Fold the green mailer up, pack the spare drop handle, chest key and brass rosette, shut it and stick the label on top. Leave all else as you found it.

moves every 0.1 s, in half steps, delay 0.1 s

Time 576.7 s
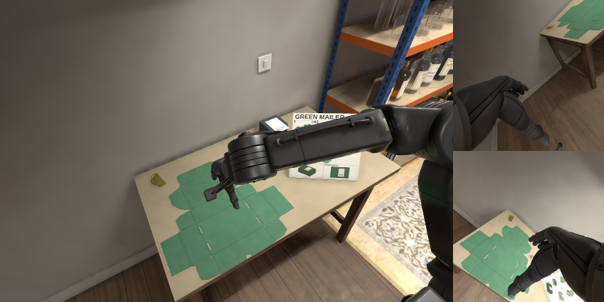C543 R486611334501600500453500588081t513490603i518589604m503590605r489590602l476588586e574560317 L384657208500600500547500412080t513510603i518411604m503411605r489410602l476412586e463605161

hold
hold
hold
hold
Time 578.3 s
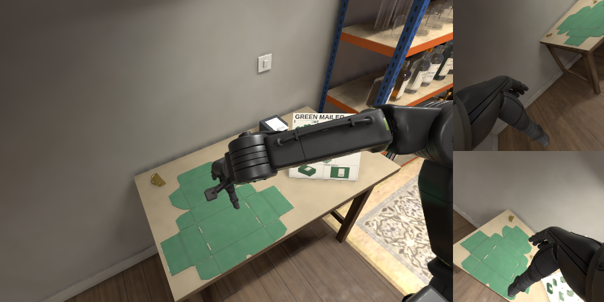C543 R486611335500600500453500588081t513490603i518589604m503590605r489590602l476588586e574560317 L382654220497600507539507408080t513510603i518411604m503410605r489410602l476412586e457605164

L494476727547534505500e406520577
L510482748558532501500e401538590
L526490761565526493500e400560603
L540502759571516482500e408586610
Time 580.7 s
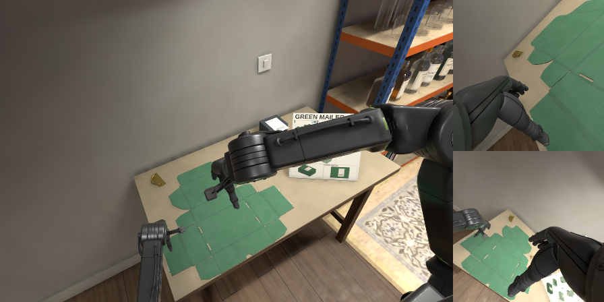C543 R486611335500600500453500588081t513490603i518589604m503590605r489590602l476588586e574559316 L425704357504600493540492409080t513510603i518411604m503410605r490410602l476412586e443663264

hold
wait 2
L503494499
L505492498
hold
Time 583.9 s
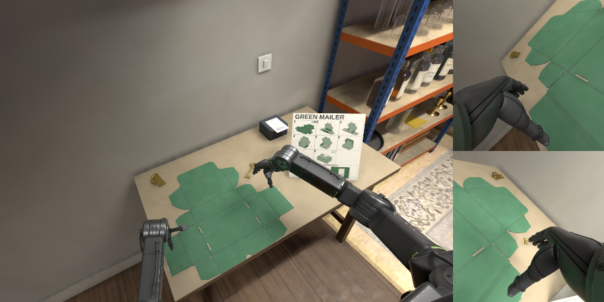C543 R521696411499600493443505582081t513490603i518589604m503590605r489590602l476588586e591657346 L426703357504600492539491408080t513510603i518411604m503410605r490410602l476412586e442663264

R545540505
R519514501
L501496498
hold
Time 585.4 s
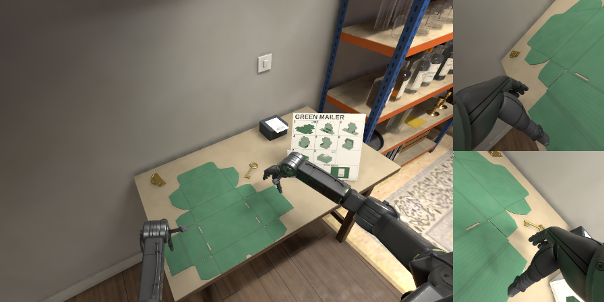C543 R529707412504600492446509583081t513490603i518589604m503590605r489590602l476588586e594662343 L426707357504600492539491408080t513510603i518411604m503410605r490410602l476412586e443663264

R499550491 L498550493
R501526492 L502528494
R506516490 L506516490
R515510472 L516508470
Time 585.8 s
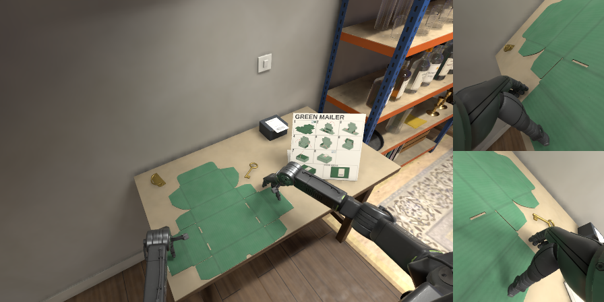C543 R529716411504600492446509583081t513490603i518589604m503590605r489590602l476588586e592666340 L425717356504600492539491408080t513510603i518411604m503410605r490410602l476412586e445667263

R528504449 L528502449
R537500431 L537502431
R542498424 L540500423m500503501
R542498424m500497501 L540500423
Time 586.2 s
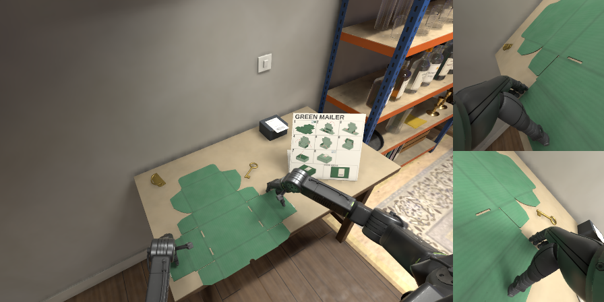C543 R533717402504600494446508584081t513490603i518590604m503591605r489590602l476588586e600670337 L430717347503600493539492408080t513510603i518410604m503408605r490410602l476412586e443670255

R541498426 L539500425m500503501
R539500425 L541500426i500502501
R538500429 L539500427m500503501
R526500448 L528500449m500504501
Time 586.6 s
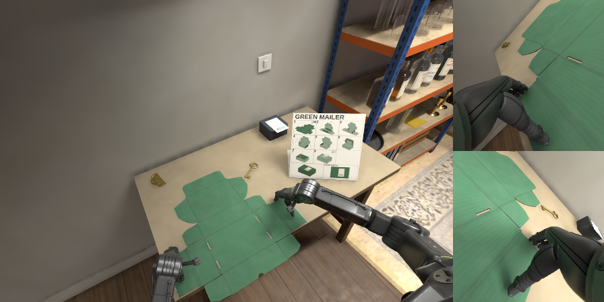C543 R540717390504600494446507584081t513490603i518590604m503591605r489590602l476588586e613672332 L436717335503600493539493408080t513510603i518410604m503409605r490410602l476412586e441673242

R515498472 L515500472
Ri500499500
hold
hold
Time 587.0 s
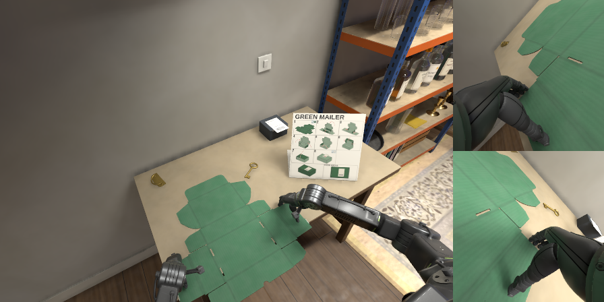C543 R543717385504600493446508584081t513490603i518589604m503590605r489590602l476588586e618672329 L439717330503600493539492408080t513510603i518411604m503410605r490410602l476412586e440674236

R481480488500490500500i500499501m500498500 L516474491503506499500t500499500m500502500r500502500l500501501
R457464479500480500500 L533452487509512499500t500498501i500503501m500504500r500503500l500502501
R429464468501470503500m500499500 L557448481520520499500t500494502i500504501
R411476459503462503500i500501500m500501500 L571464476527526497500t500496501i500502501r500502500
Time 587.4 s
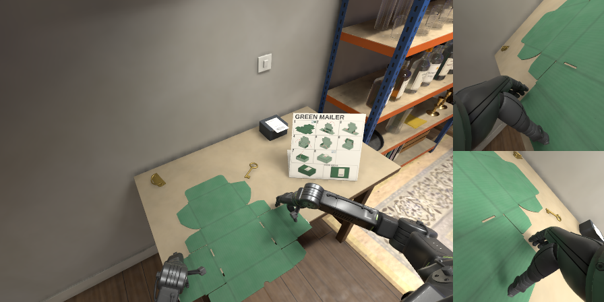C543 R538714383505600493440508579081t513490603i518589604m503588605r489590602l476588586e617672330 L442713329503600496535495407080t513509604i518413605m503413605r490412602l477414587e439673234

R400490453502456505500i500501500 L584478472531530497500t500495501r500502500l500502501
R398494454504454506500e439506515 L584484470533532498500t500491502i500503501m500501500r500504500l500503502
R398498452502454505500 L587488469533534498500t500499500i500503500m501500500l500501501
R398498454504456506500 L586488467533534498500t500493501i500504501m500502500r500504500l500503502e506498440
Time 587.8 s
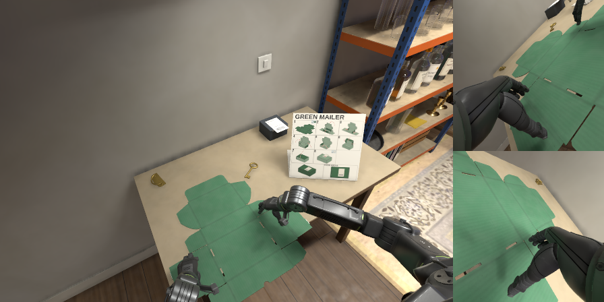C543 R521713376504600496421505561081t513489603i518589604m503589605r489590602l476588586e608673332 L456709325504599514518513403074t513502606i518416606m503414605r490416602l476416588e439673224

R398496452502456505500 L586490465533532498500t500503499i500498499r500502500l500501500e507498443
R399498455504456506500 L585490464533532498500t500500499i500503499m500505500r500504500l500503502
R409510459504458506500 L585492464533532498500t500501499i500502499m500505500
R422522464502464505500 L582492465533532498500t500498499i500504500m500505500r500505500l500503502
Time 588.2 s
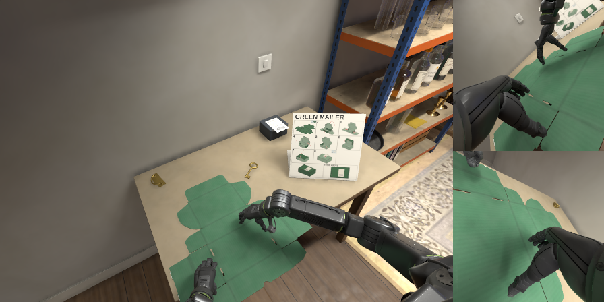C543 R503713368502600499408502538081t513489603i518589604m503589605r489590602l476588586e595674335 L471707320510594532499532405070t513501605i518419606m503418605r490420602l476418589e440673214

R450528474501478503500 L580492464533532498500t500497500i500504500m500505500l500504502
R477526487501490503500 L580494464533532498500t500494501m500501500r500504500
R495524496 L581494463533532498500t500483500i500510500m500504500l500503501
R503522499 L578498464532532500500t500497500i500503500m500504500r500504500l500504501
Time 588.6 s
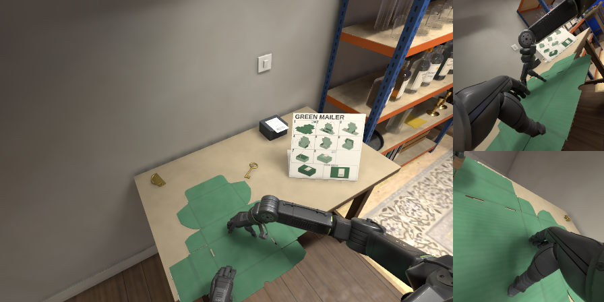C543 R494717364500600500403500526081t513489603i518589604m503589605r489590602l476588586e587674334 L485706314518586548482550416061t513497605i517424605m503422605r490424602l476422591e443673206

L575504467532532500500i500503500m500505500
Rm500501501 L566518472529530498500t500502499i500501500m500502500
L551554490520522497500t500494499i500505500m500502500
L534582507t499500500i500501500m500501500
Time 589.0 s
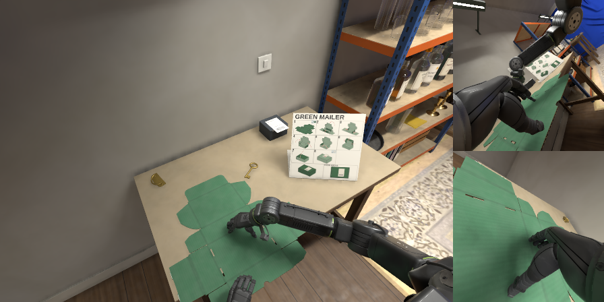C543 R494718364498600501403497526081t512489603i518589604m503589604r489590602l476588586e587675333 L499709308529575559467566433050t513491604i517429605m503426605r490427602l476426592e446675203

Rm501501502 L514570525i500499500
Rm501502502 L499536536t500504500m500501500
L491508541
L489494541
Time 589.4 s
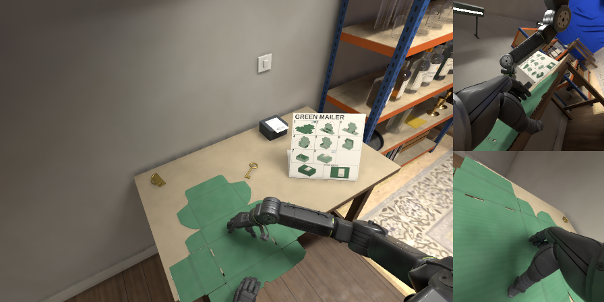C543 R494718364497600501403497526081t513489603i518589604m503589605r489590602l476588586e587675333 L501718313531574560466567434052t512493605i518429605m503428605r490427602l476426592e449679207

R503518499t500501500 L492472531
L495452519
Rm501503502 L492438514
Rt501502501 L488434519t497497500
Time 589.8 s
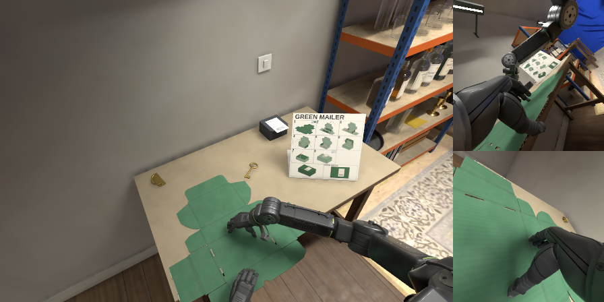C543 R494718364497600502403497526081t512488603i518589604m503589605r489590602l476588586e587675333 L500713317531574560466567434055t515496604i518428605m503428605r490427602l476426592e446679212

L485438528499500502500
Rt501503501m501504500 L481442538497500501500t495494500
L476450546497500503500
Rm502504500 L473460554497500503500t494492501
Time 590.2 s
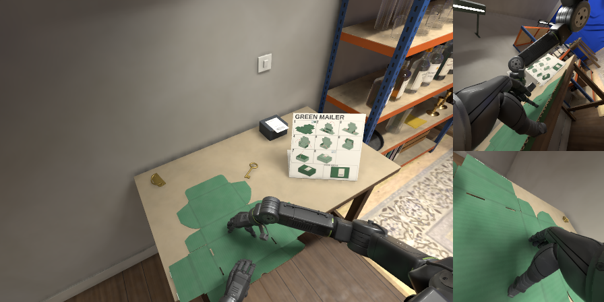C543 R494718364498600501403498526081t512489603i518589604m503589606r489590602l476588586e586675333 L498703321530575559467566433057t516498604i518428605m503428605r490427602l476426592e442675215

Rm502504500 L471472559495500502500t494491501
L470482561494500504500t494491500
Rm502503500 L469494563492500505500t494491500
L469506563489500506500
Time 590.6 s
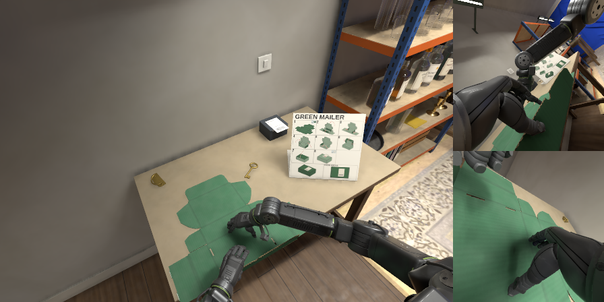C543 R494718364497600502403497526081t513490603i518589604m503590605r489590602l476588586e587675333 L493699331528577556465563431054t513495605i518428605m503428605r490427602l476426592e437670225

L471518559486500508500t495492500
R503518499 L474528556484500509500
Rt501502500m503503500 L477538549481500510500t496492499
L480542542481500510500t496494499
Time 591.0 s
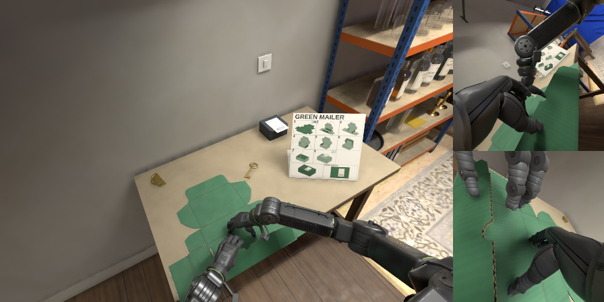C543 R494718364497600502403497526081t513490603i518589604m503590605r489590602l476588586e587675333 L489703340525583550463556426051t512492605i518428605m503428605r490427602l476426592e433665237

L487532529
Rt501503501 L492522516t494498500i500497500m500498500r500498500l501500500
Rt503503501m502499501 L501502492t491500500
Rt503504501 L510480468i500499500m500499500r500499500l500498500
